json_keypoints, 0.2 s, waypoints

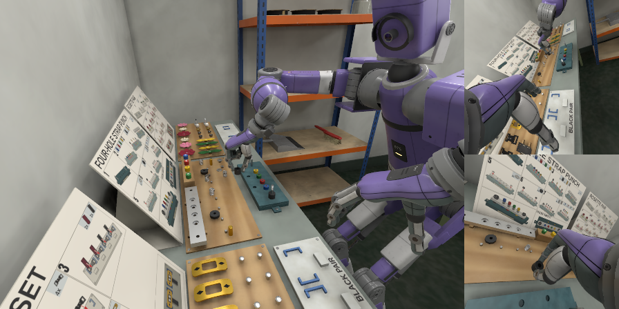R 547 -100 91, 2 0 -100, 89 -45 2, 8, tips 15 30 124, 16 61 125, 6 44 64, -10 43 56. L 411 315 186, 0 -1 -100, -59 81 -1, 96, tips 15 12 123, 21 -106 124, 4 -106 125, -13 -107 122. Base. Camera 696 554 478, -18 -88 -45, -98 21 -3
{"right": {"points": [544.8, -99.9, 211.5, 534.4, -93.9, 91.3, 559.2, -106.3, 91.7], "thumb": [15.2, 30.0, 124.1], "index": [15.9, 61.0, 125.5], "middle": [6.4, 44.5, 63.7], "ring": [-10.0, 42.5, 56.0]}, "left": {"points": [411.0, 316.0, 305.5, 377.2, 361.8, 185.0, 445.6, 268.1, 186.0], "thumb": [15.0, 12.0, 123.1], "index": [21.1, -105.7, 124.2], "middle": [4.0, -106.2, 125.3], "ring": [-12.6, -106.9, 121.5]}, "base": [0.0, 0.0, 0.000]}

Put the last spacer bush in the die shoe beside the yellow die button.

{"right": {"points": [516.4, -145.3, 210.5, 507.8, -143.1, 90.4, 526.8, -149.4, 90.6], "thumb": [15.8, 40.9, 121.3], "index": [17.4, 50.0, 122.1], "middle": [6.4, 44.5, 63.5], "ring": [-9.9, 41.7, 56.4]}, "left": {"points": [410.9, 315.6, 305.6, 377.1, 361.6, 185.2, 445.5, 267.9, 186.1]}}
